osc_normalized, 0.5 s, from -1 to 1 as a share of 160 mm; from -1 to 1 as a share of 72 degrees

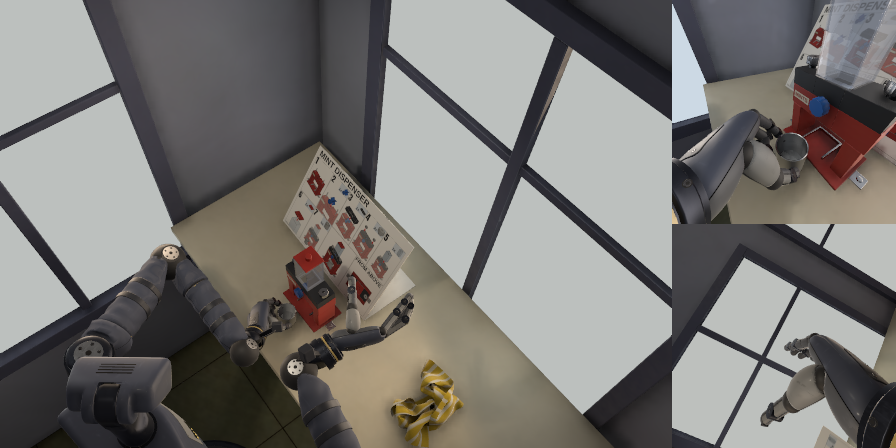R 545 -203 552, 89 39 23, 40 -92 0, 96, tips 15 -12 123, 21 106 124, 4 106 125, -13 107 122, -28 104 102. L 519 90 50, 60 -20 -77, -44 -89 -11, 30, tips 15 -16 124, 14 -75 126, 6 -45 63, -10 -42 56, -22 -42 51. Base. Camera 68 -523 1686, 40 36 -84, 67 -74 0

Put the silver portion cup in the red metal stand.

[0.000, 0.000, 0.000, 0.000, 0.000, 0.000, -1.00, 0.000, 0.000, 0.000, 0.000, 0.000, 0.000, 0.000, 0.000, 0.000, 0.000, 0.000, 0.000, 0.000, 0.000, 0.000, 0.253, -0.036, -0.051, -0.005, -0.004, 0.000, 0.70, -0.007, 0.002, 0.000, 0.000, 0.000, 0.000, 0.000, 0.000, 0.000, 0.003, -0.009, -0.005, 0.000, 0.000, 0.000, 0.000, 0.000, 0.000]
